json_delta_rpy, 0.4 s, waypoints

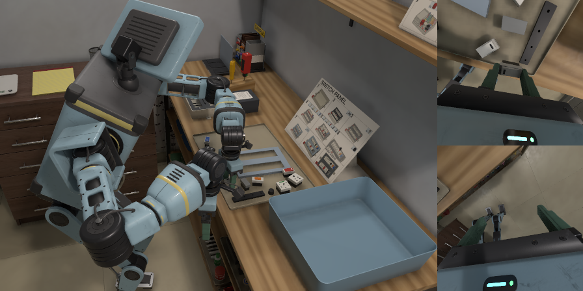R 401 -335 194, 0 0 -100, 0 -100 0, 110. L 464 -20 71, 1 -1 -100, 46 -89 1, 44. Base. Camera 435 -1109 1027, -1 81 -59, 100 4 4

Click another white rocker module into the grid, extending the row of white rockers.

{"right": {"position": {"x": -0.2, "y": 0.0, "z": -0.5}}, "left": {"position": {"x": -9.2, "y": 57.7, "z": 46.3}, "rotation": {"roll": 0.2, "pitch": 0.3, "yaw": -6.7}, "grip": 0.31}}
